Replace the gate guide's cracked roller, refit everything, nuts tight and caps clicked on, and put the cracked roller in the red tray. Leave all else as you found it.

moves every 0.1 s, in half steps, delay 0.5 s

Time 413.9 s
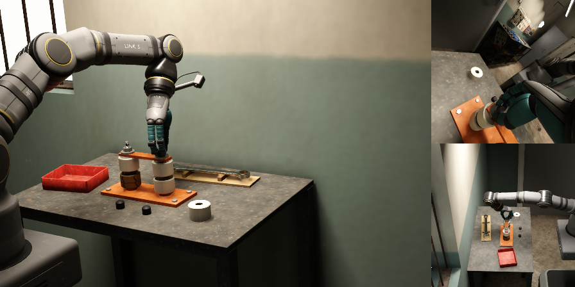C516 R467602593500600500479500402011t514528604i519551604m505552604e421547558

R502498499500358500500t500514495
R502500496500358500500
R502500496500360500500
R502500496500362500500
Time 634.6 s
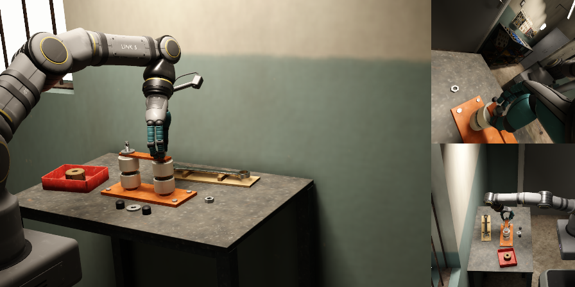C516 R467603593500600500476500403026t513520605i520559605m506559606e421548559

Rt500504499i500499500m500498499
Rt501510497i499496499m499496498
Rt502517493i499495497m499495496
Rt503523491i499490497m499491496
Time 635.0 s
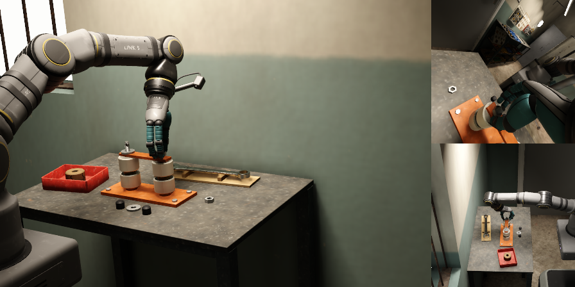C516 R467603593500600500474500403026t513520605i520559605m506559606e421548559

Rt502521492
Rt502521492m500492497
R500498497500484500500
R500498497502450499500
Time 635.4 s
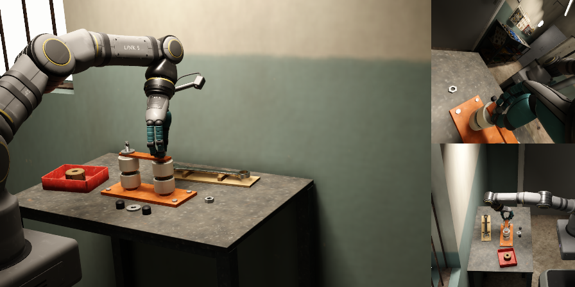C516 R467603593500600500474500403015t513526604i520553605m505552604e421548559

R498498497502414499500
R499498496500392500500t503522491i498490497m500491496
R499496496499384498500
R501496494499384498500
R502496493500382500500t499521491i498487495m500494497
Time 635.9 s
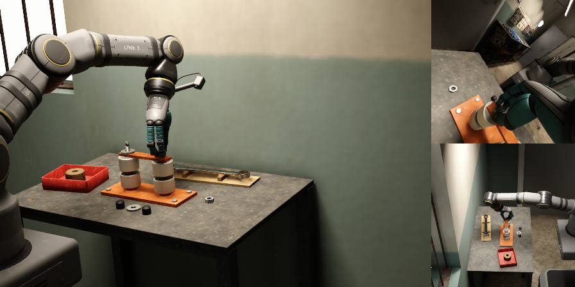C516 R467603593500600500476500403011t513527604i520551604m505550604e421548559

R505496494500382500500
R506498495500382500500t494521491i498486495m500498499
R508496497500382500500
R506498498500382500500
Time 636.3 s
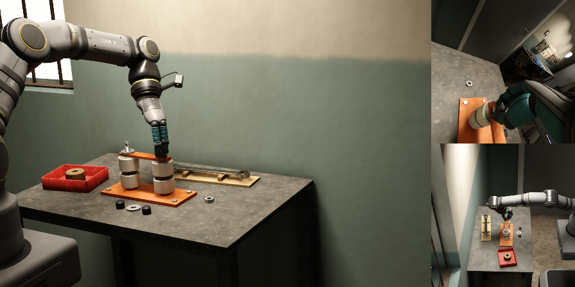C516 R466603593500600500527500404009t515529603i520553605m505548603e410538556

R507498500500384500500t492521491
R507498500500384500500
R507498500500384500500
R506500498500388500500m500494497
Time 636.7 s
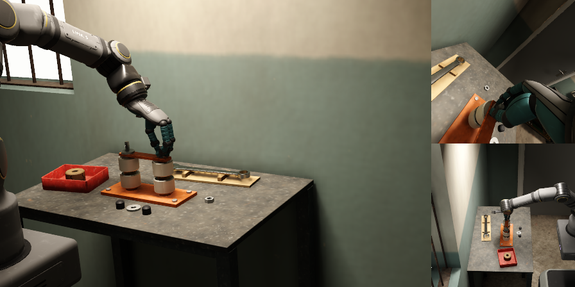C516 R466603592500600500581500441007t520529603i520553605m505545602e402526546

R504500499500398500500
R504500499500410500500t503520492
R506498501502418499500
R506498501502424499500
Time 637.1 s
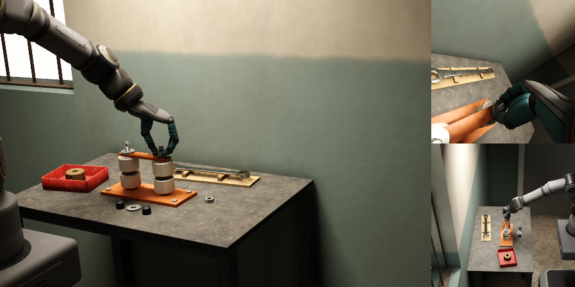C516 R466603592500600500600500504009t513529604i519552605m505549604e402516532

R506498501500424500500t505519492m499492497
R504498502500422500500
R502498503501414502500
R502498503502408503500
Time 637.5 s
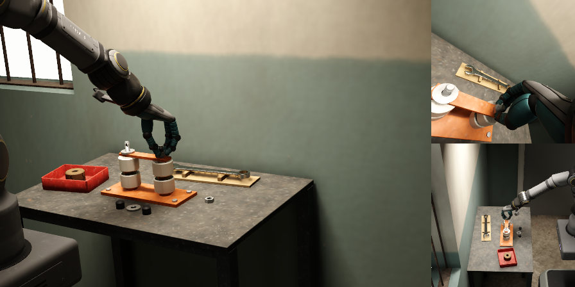C516 R467603592500600499576501565008t509530603i519552605m505549604e410512520

R501498504502404503500
R500498503502402503500
R500498503502400503500t505520492
R500498503501400502500
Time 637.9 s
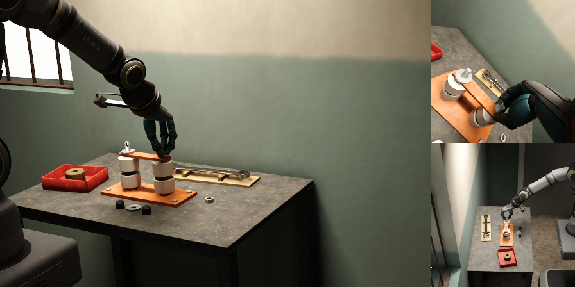C516 R467603592501600498547501588008t510530603i520552605m505549604e416513517

R498500501501408502500
R498500501501436502500
R500500500498466501500
R499500498498488501500
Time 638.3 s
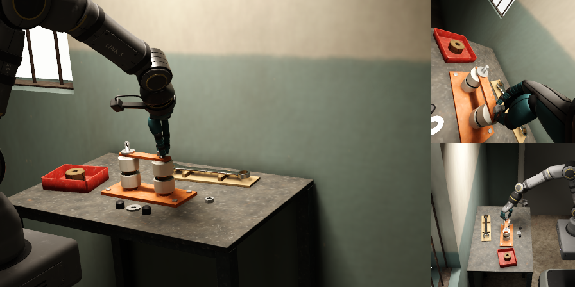C516 R467603592501600499496501600008t510530603i519552605m504549604e426516516

Rt506521491m500494497
hold
Rt506520492
Rt503510497i499494498m500497499
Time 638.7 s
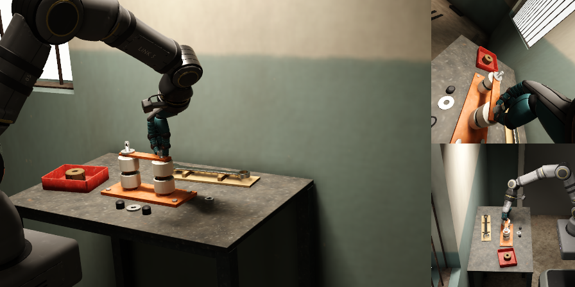C516 R467602593501600500447500585008t510529603i519552605m504548604e437522519

Rt499500500i500501500m500500501
Rt500499500m500501500
R498500501t500499500i500502500m500502500
R500500500t501498500i500502500m500502500
Rt501497500i500503500m500503500
Rt502493500i500505500m501507500
Rt502494500i500503500m501508500
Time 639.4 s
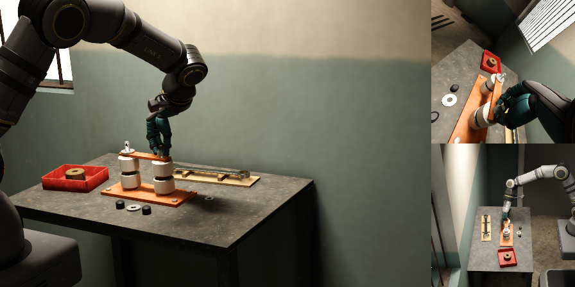C516 R467602593500600500442500581010t510528604i519553605m504549605e438523519

Rm501505500
Rm501502500
Rt501500500i501501500m500500501
hold
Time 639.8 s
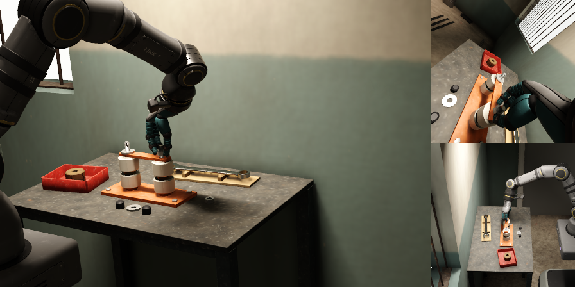C516 R467603593500600500442500582016t510525604i519555605m504552604e438523519

R500498500500526500500
R500498500500566500500
R500498500500604500500
R500500500500624500500
R500500500502622499500
R502500499502610499500
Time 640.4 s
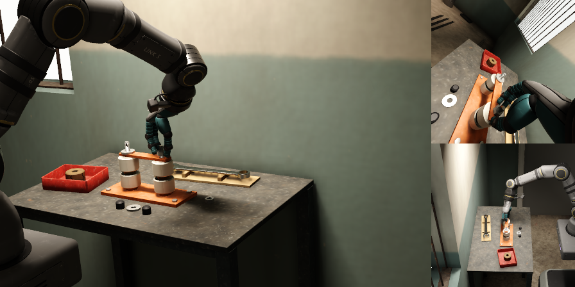C516 R467602593500600500442500582025t512520604i520559605m505558605e438523519

R502498499502598499500
R500498500500588500500
R500498503500580500500
R500498503503574500500
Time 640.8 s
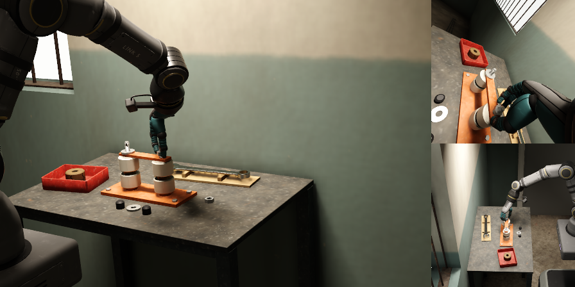C516 R467602593500600499485501599025t512520604i520559605m505558605e429517516

R500498503503574500500
R501500502500582500500
R501498502500594500500
R504496502500606497500
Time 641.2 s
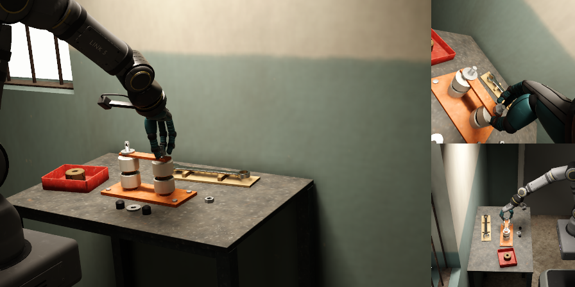C516 R467603592500600499548501588025t512520604i520559605m505558605e415513518

R504496502500618497500
R504498502500626497500
R503500500499632498500
R500500500499632498500
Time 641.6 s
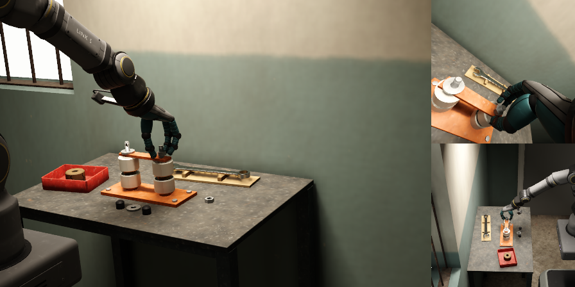C516 R466603592498600500576502565025t512520604i520559605m505558605e410513521

R500500500500632500500
R500500500500632500500
R500502500498632501500
R499502498498632501500
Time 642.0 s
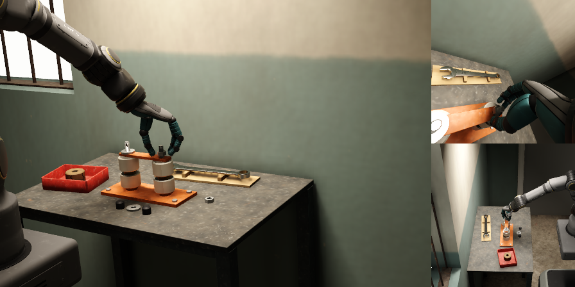C516 R467602593499600500600501507025t512520604i520559605m505558605e403516531

R499502498500632503500
R499500498501612502500
R502498499500572503500
R502498499498534501500
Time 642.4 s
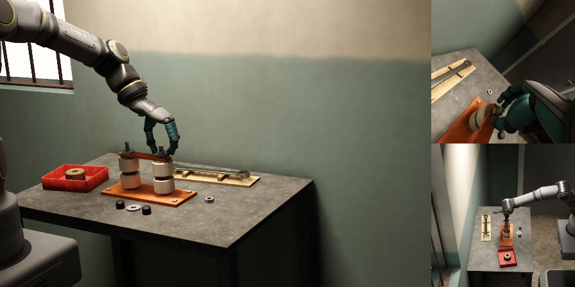C516 R467602593500600501578500437025t512520604i520559605m505558605e403527547

hold
R499500498500502500500
hold
hold
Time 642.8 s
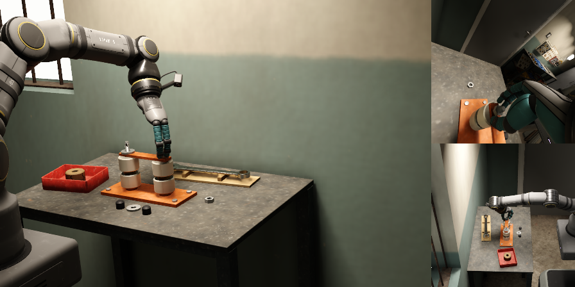C516 R467603593500600501515500401025t512520604i520559605m505558605e413541557

hold
Rt500501501i500498500m500497500
Rt500506501i500493500m500495500
Rt500510500i500489500m500495500
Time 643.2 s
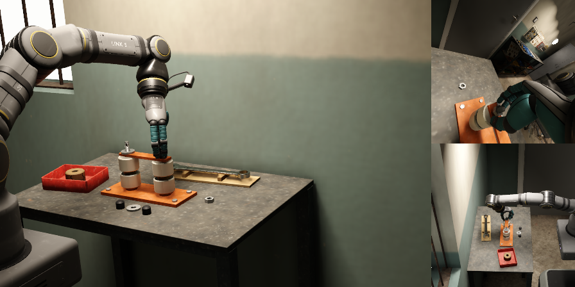C516 R467602593500600500500500400025t512520604i520559605m505558605e416544558

Rt500505500i500495500m500495500
Rt500503500i500495500m500495500
Rt501503499i499498499m500499499
Rt501509497i499495498m500498498
Rt501512496i499495498m500497498
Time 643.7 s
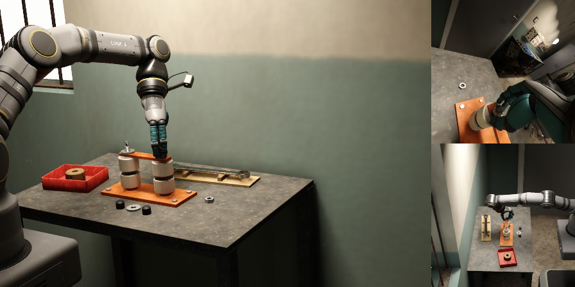C516 R467602593500600500500500400022t512521605i520557605m505556605e416544558

R502498499500494500500
R502498499500458500500m500496499
R502498499500414500500
R502498499500378500500
R500498497500362500500m500496498
R500498497500356500500t501512497i498495499m500495498
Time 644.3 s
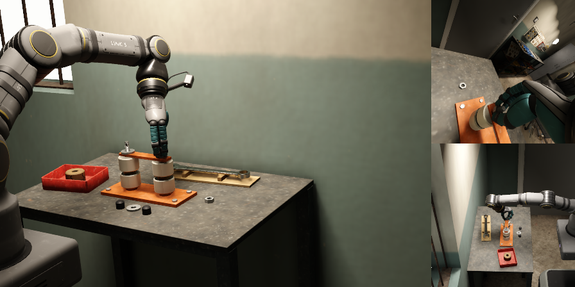C516 R467603593500600500500500400011t513527604i521550605m505552605e416544558

R500498497500354500500t501514495i498494498
R502498499500354500500t501515495m500495498
R502498499500356500500t500515495
R502498499500356500500
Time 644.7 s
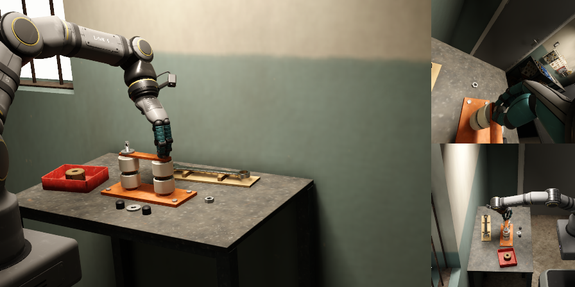C516 R467603593500600500545500411011t513527604i520550605m505552605e409537555

R500500497502358499500
R500500497502376499500
R502498499502398499500
R503498498502416499500
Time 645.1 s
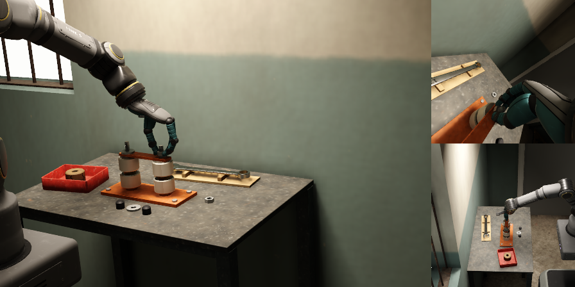C516 R467603593499600500596501472010t514527604i520549605m505551605e401522541

R504498499500424500500t499512496
R506500498500426500500t499510497i499494498
R504500499500428500500t499512496i499493498
R504500499500428500500
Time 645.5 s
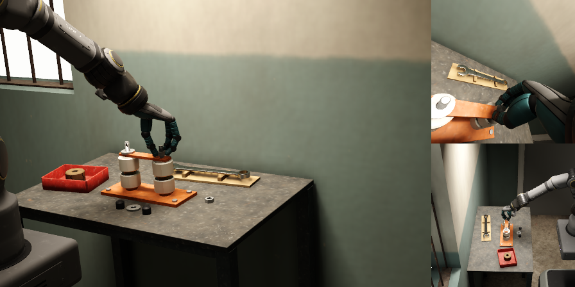C516 R466603593500600499585501553010t513529604i520550605m505552605e407513523

R504500499501424502500
R504500502501404502500
R504498502501382502500
R504498502501364502500
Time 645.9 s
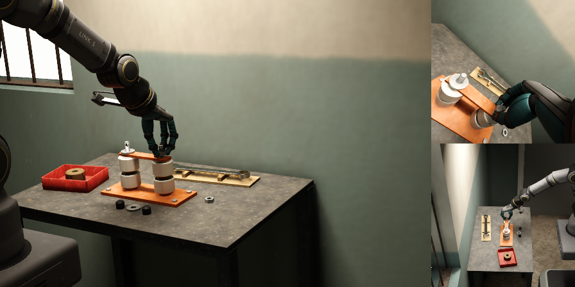C516 R466603592500600499559501580010t513528604i520550605m505552605e412512519

R504498502502356503500
R504500502502354503500
R503500500500354503500
R503500500498354501500t499514495i499495498
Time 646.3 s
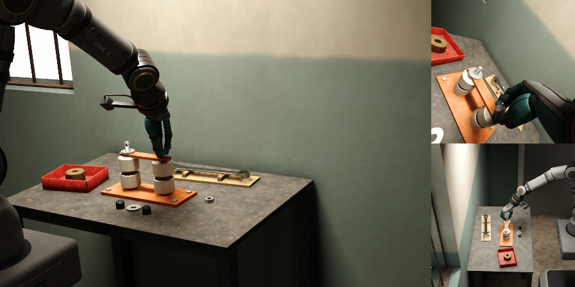C516 R466603592501600498517501599010t513528604i520550605m505552605e420514516

R503500500498354501500
R503500500498356501500
R501500502498356501500
R501500502497356500500
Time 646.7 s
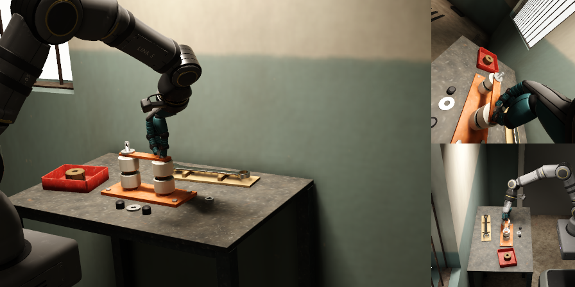C516 R467602593501600500433500574010t513527604i520549605m505551605e440525520

R500500500497362500500
R498500501497400500500
hold
R500500500497480500500
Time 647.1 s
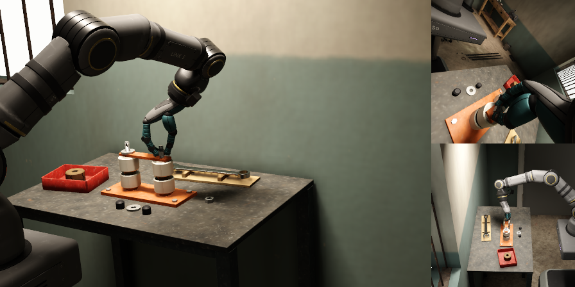C516 R467602593500600501400500502010t513528604i520550605m505551605e448540533

hold
hold
hold
Rt499507498i500497499m500497499
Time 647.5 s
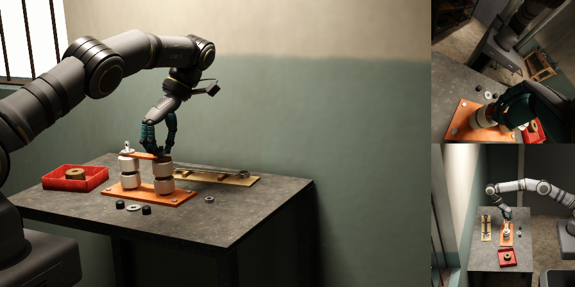C516 R467602593500600501417501445010t513528604i520550605m505552605e446548543

Rt501500500i500500501m500499500
Rt500499500i500501500m500501500
Rt500499500i500502500m500502500
Rt499498500i500502500m500503500
Rt500498500i500503500m500503500
Rt499494500i500506500m500505500
